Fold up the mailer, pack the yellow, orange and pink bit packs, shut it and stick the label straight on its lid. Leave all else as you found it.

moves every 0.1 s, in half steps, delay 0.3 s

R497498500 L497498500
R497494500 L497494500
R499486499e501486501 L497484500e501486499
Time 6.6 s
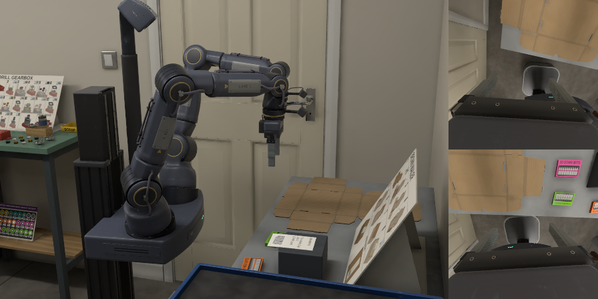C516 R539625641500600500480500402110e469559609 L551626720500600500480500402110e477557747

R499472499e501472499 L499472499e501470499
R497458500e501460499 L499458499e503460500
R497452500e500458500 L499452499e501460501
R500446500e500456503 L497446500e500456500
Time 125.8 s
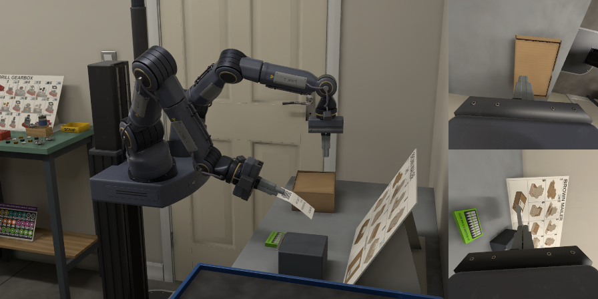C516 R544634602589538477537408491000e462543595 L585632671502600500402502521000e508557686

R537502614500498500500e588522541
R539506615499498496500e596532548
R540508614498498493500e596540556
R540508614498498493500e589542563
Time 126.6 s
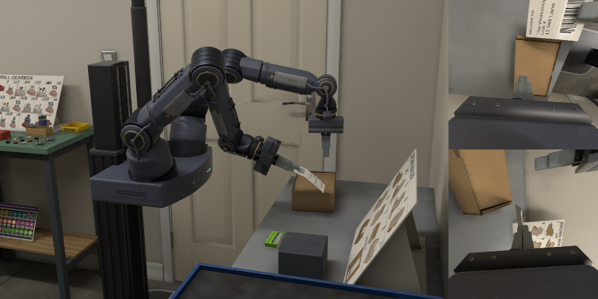C516 R560634647590539479538408491000e494550614 L585632671502600500402502521000e508557686

R521506565499498496500e529526548
R508500527e510510515
hold
hold
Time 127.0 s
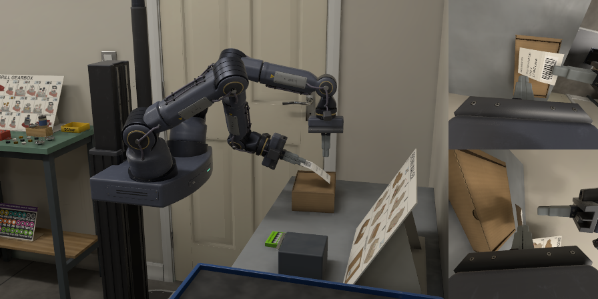C516 R569637673592534480534406493000e509559633 L585632671502600500402502522000e508557686

hold
hold
hold
hold
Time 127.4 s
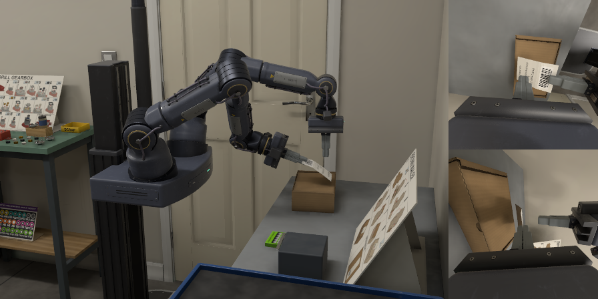C516 R570637675592534480534406493000e509560634 L585632671502600500402502522000e508557686

R497500500
hold
R497500500
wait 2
R497510500499500496500 L500514500
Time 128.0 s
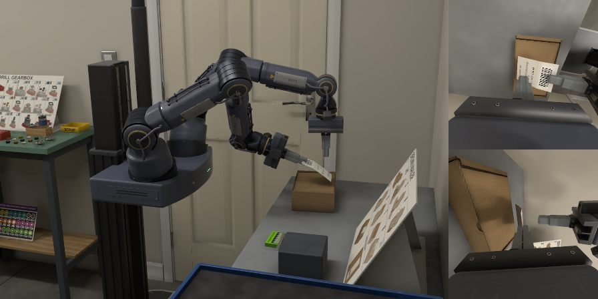C516 R569637674592534480534406493000e509560633 L585632671502600500402502521000e508557686

R497520500498500490500 L500532500
R499526499497500489500 L501540501
R497524497497500489500 L501536501
R494524500 L500536500
R493526502500500497500 L501536499
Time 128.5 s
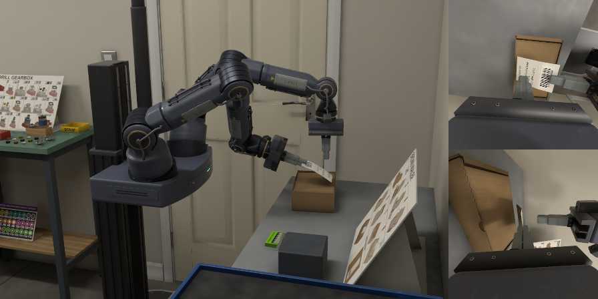C516 R569640674593530480529405494000e512564636 L585636671502600500402502521000e509559684

R490528502 L501536499
R490528502 L500536500
R489526503e510526504 L501536501
R490522504e510526501 L501536501
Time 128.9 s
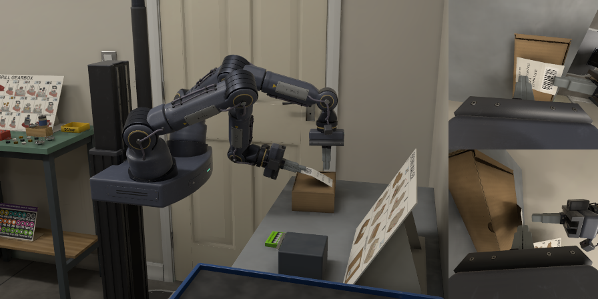C516 R568646674594526480525403495000e515570638 L586644671502600500402502521000e511563683

R493516502 L500532500
R497504500500500500513 L497522500
R497498500 L499518501
R499494501 L499512501
